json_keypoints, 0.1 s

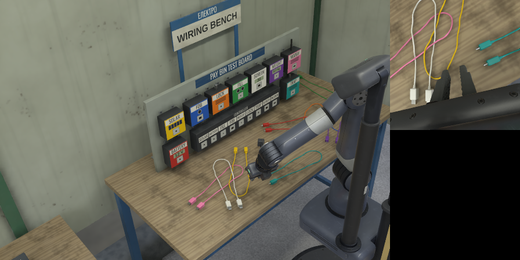R 310 257 84, 48 -13 -87, -26 -97 0, 20. Base. Camera -602 1150 1242, 67 -46 -58, -62 -78 -8
{"arm": {"points": [251.8, 272.5, 188.0, 314.8, 276.0, 83.9, 304.2, 237.2, 84.0]}, "base": [0.0, 0.0, 0.000]}

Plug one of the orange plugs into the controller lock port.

{"arm": {"points": [287.6, 313.5, 184.5, 350.5, 311.4, 80.3, 336.7, 273.6, 80.5]}, "base": [0.0, -0.1, 0.000]}
